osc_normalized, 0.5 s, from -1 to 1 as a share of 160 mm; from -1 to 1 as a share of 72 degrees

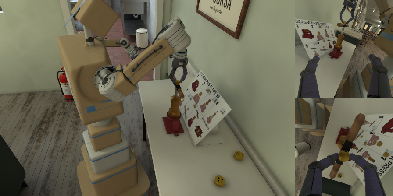R 414 -184 336, 0 0 -100, 100 3 0, 23, tips 0 -20 145, 0 20 146. L 386 180 256, -2 -98 -18, -94 -4 33, 126, tips 0 75 146, 0 -74 147. Base. Camera -142 -888 886, 37 71 -60, 89 -46 0

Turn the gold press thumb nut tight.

[0.002, 0.003, -0.001, -0.001, 0.001, -0.001, 0.47, 0.000, -0.176, 0.064, 0.000, 0.248, 0.107, 0.000, 0.000, 0.000, 0.000, 0.000, 0.000, -1.00, 0.000, 0.000, 0.000, 0.000, 0.000, 0.000, 0.000, 0.000, 0.000]
